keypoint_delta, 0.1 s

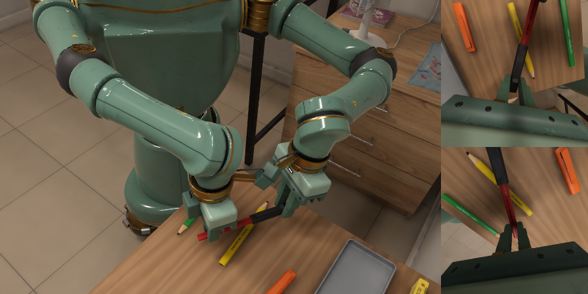R -14 588 367, -1 100 -1, 37 -1 -93, 13. L 127 590 423, -16 98 -7, -38 1 93, 18. Camera 644, 0 71 70, 100 -1 0

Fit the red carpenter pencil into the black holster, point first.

R500500500495500515506499487 L500500500504500491497500509
